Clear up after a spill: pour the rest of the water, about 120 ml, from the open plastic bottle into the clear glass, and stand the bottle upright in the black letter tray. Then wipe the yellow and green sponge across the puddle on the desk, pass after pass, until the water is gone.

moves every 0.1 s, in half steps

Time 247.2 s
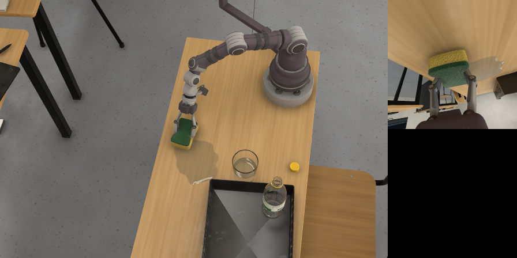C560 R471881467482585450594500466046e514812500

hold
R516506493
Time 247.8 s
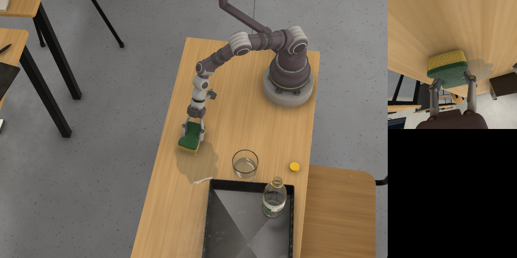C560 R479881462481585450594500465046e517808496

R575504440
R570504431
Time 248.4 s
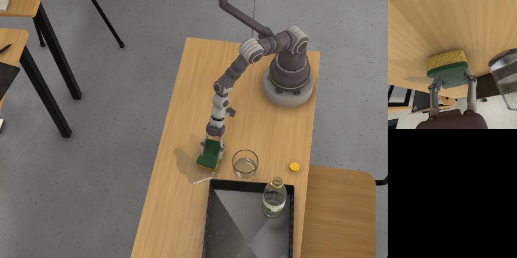C560 R493881444481585451594500465046e524803485

R491504429499508499500
R460502461
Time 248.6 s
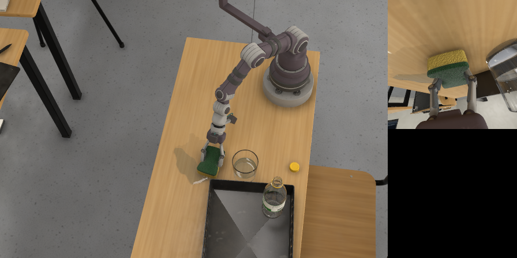C560 R492881438480585451593500463046e525805483

R439502497500504500500
R434504535
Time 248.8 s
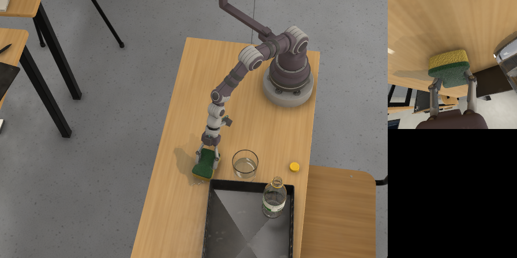C560 R487881438480585451593500462046e524808483

R437504562
R443504576
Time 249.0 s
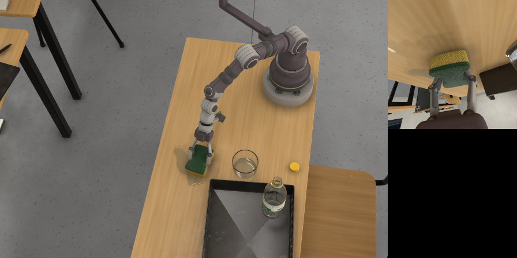C560 R482881443480585451593500462046e521810485

R445504582
R447504583501498501500
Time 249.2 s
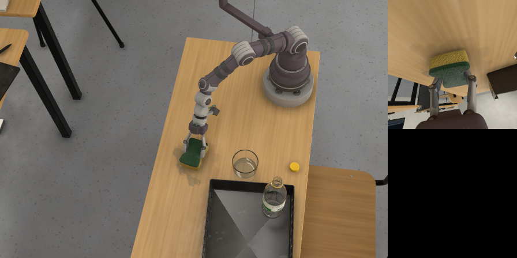C560 R478881449480585451593500462046e519810489

R444504580
R438504575
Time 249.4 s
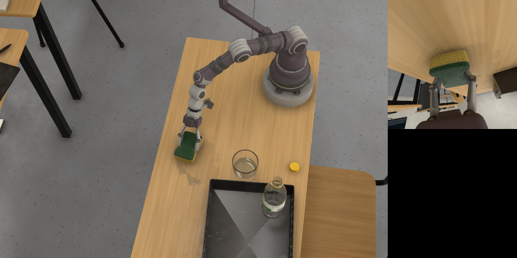C560 R473881456480585450593500463046e517812493

R435506562501498499500
R444506520
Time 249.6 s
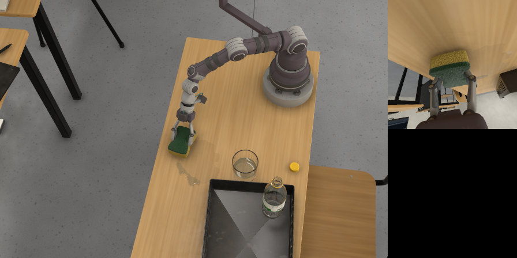C560 R468881460481585450593500463046e514815497

R460506475503498500500
R488504440501498501500
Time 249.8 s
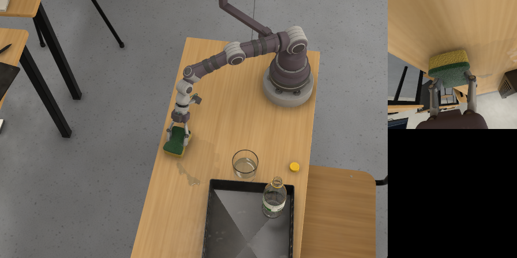C560 R465881458481585451593500464046e513822499

R512504423
R532504417500498500500
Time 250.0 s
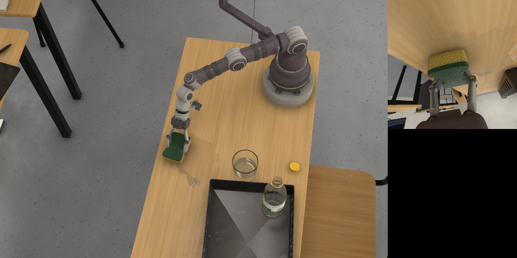C560 R466881451481585451593500464046e514826496

R544504415501496499500
R549504418501494499500
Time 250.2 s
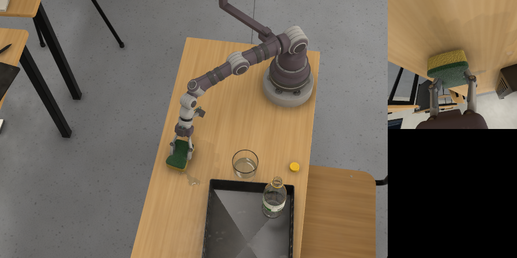C560 R469881444482585451594500465046e515826492

R553504420501494499500
R560504424503494497500
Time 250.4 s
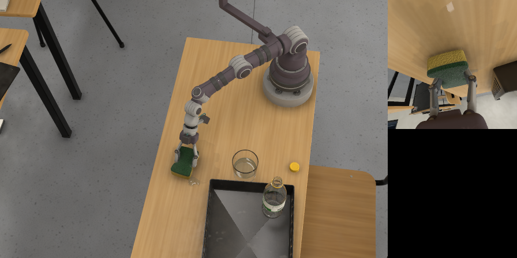C560 R473881438482585451594500467046e517825488

R564504431503492497500
R561504451504492499500
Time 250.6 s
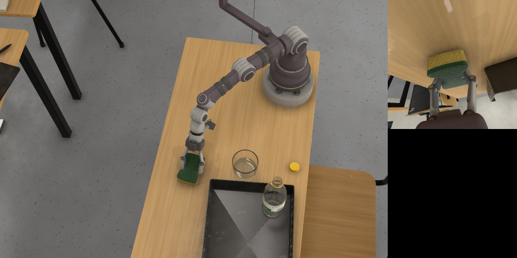C560 R478881432484586452595500468046e519824484

R553504472
R536506488501496499500
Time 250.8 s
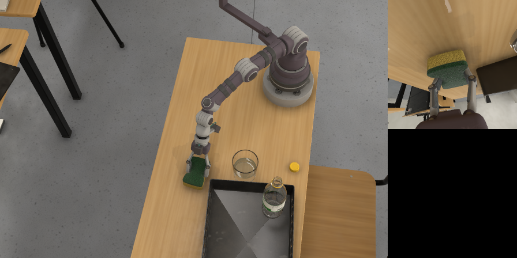C560 R482881430484586452595501470046e521821482

hold
hold
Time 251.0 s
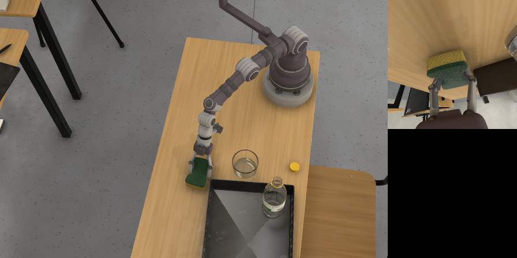C560 R484881430485586452595500470046e522819481

R504504502501498499500
hold
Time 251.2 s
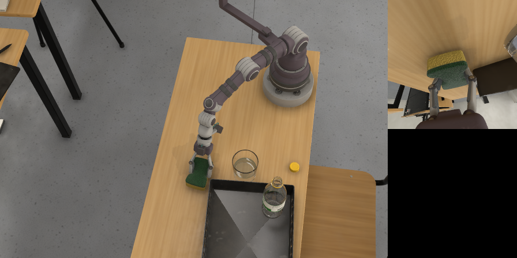C560 R484881430485586452596500470046e522819481

hold
hold
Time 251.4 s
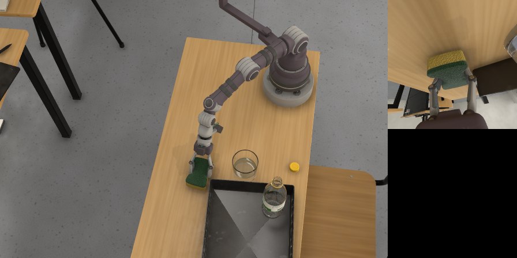C560 R484881430485587452596500471046e522819481

R504486502
R505466509
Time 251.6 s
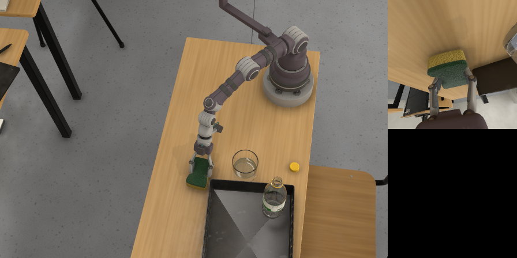C560 R484880430485587452596500471045e522819481

R513456537501498499500
R523454571503496500500
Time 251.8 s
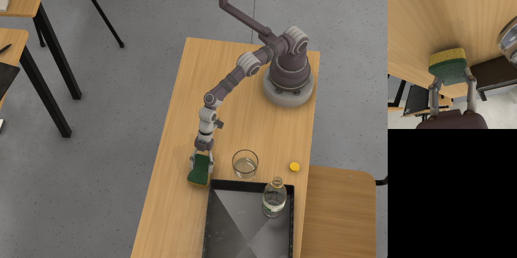C560 R485876433486587452596500471045e522814482

R542466609504492499500
R558480635504488499500
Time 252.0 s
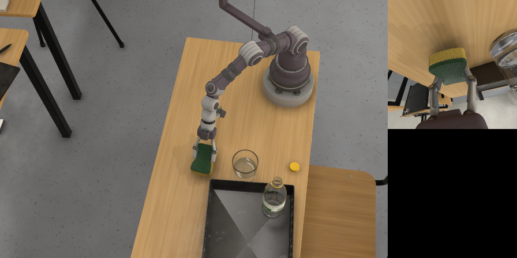C560 R488873442487587453596501474045e524805484

R571494648503484497500
R576500654501482499500
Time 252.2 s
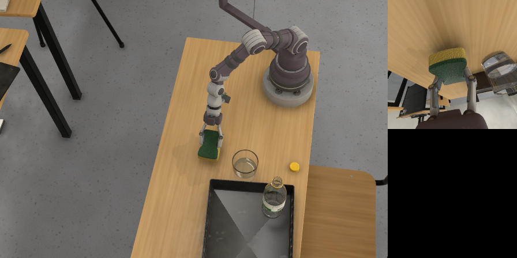C560 R494873454489588453598500478045e526798489

R578500652500480500500
R579498654497480500500
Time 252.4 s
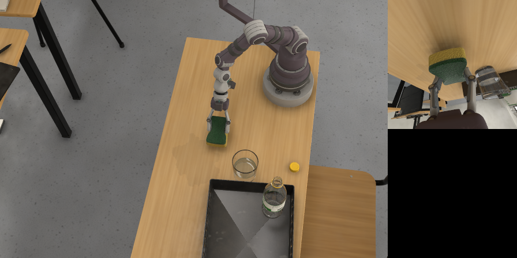C560 R500873467492588453599501484045e527793494

R580496652494480500500
R583498647492482500500
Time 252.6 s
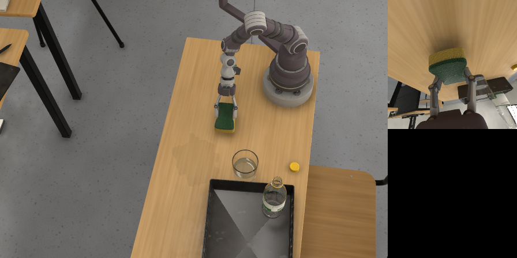C560 R507872480494587451599500489045e528790499

R576512627492486500500
R565530601494490500500
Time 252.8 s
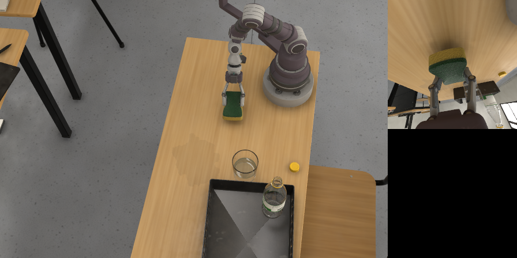C560 R513873490496585448600500493045e527790506

R546546566497494500500
R527550535
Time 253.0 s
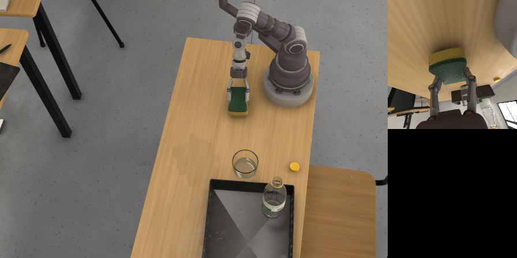C560 R517877496497585447600500494045e523793511

R512540513
hold
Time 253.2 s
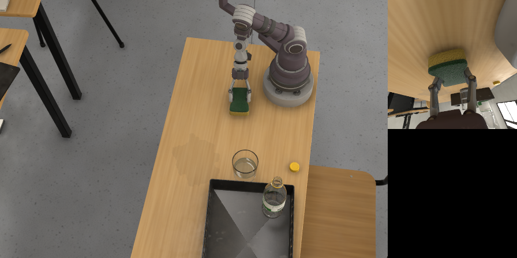C560 R518880496497585447600500495046e520797512

hold
hold
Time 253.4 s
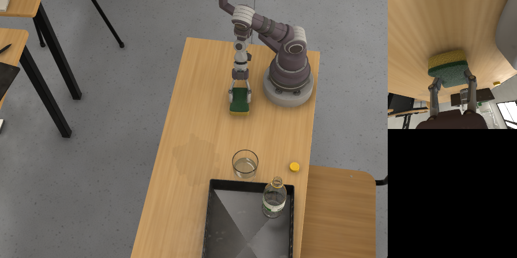C560 R518881496497585447600500495046e520797513

hold
R500504500500500500528
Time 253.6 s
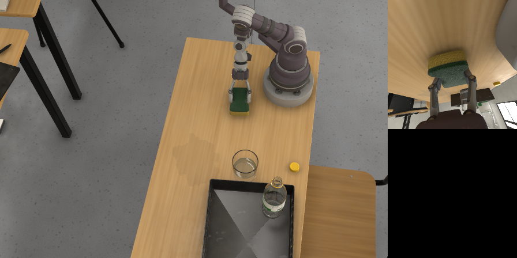C560 R518881496497585447600500495046e520797513

hold
hold
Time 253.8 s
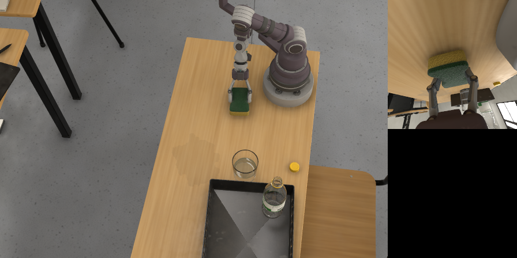C560 R518881496497585447600500495053e520798513

hold
hold
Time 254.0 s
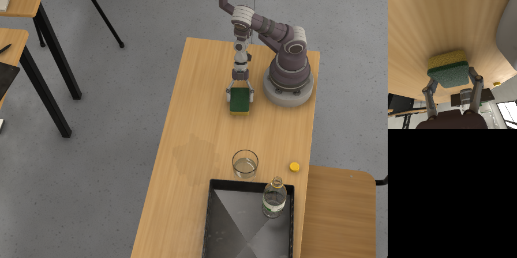C560 R518881496497585447600500495067e519798513

hold
hold
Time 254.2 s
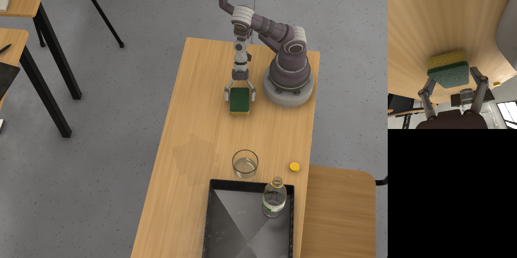C560 R518881496497585447600500495074e519798513

hold
R500494503500500500511
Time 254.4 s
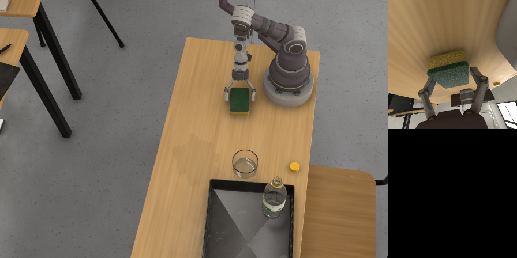C560 R518881496497585447600500495074e519798513

R500480503
R497462506
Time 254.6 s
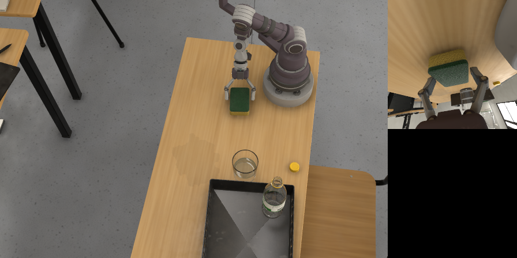C560 R518879497497585447600500495076e520797513

R496438507
R491420505
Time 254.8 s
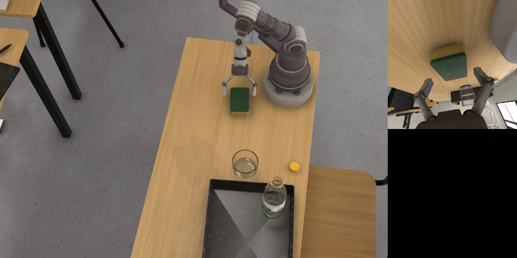C560 R517874497497585447600500495085e523793512

R489410502
R484414501
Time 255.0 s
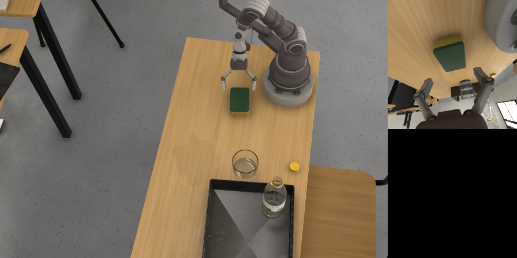C560 R516867498497585447600500495085e530787512

R484430498
R489452497
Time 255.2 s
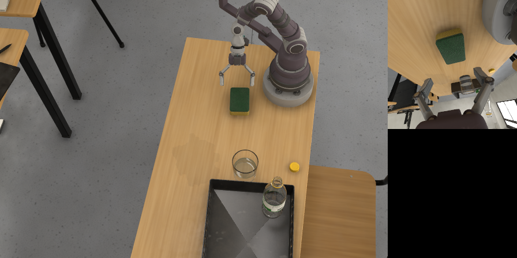C560 R515861497497585447600500495085e535783512

R493474498
hold
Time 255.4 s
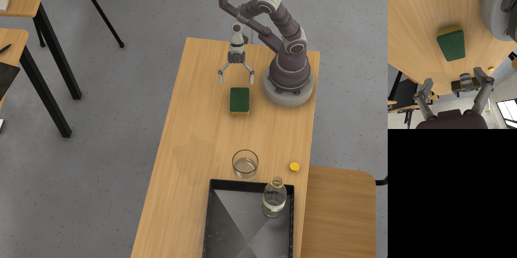C560 R514859497497585447600500494085e538782511

hold
hold
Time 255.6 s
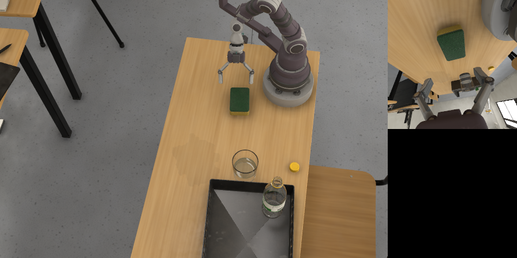C560 R514859497497585447600500495085e538782511

hold
hold
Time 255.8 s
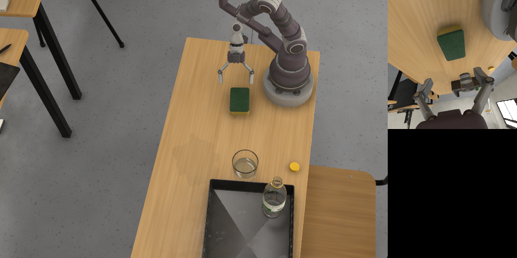C560 R514859497497585447600500495085e538782512

hold
hold
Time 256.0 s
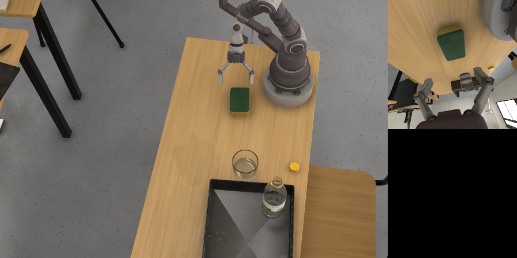C560 R514859497497585447600500495085e538782512

hold
hold
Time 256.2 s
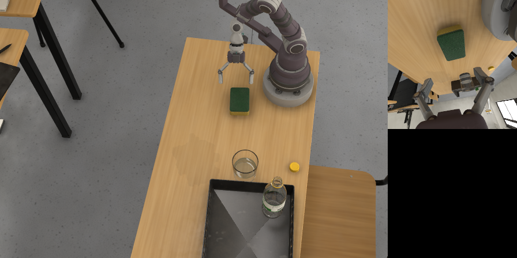C560 R514859497497585447600500495085e538782512

hold
hold
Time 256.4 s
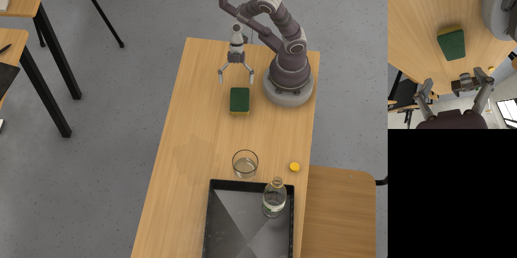C560 R514859497497585447600500495085e538782512

hold
hold
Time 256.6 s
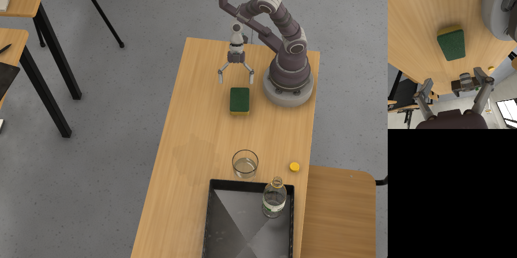C560 R514859497497585447600500495085e538782512

hold
hold
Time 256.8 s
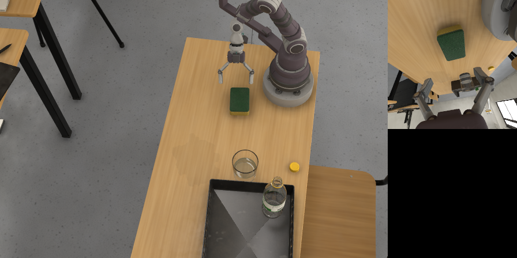C560 R514859497497585447600500495085e538782512

done
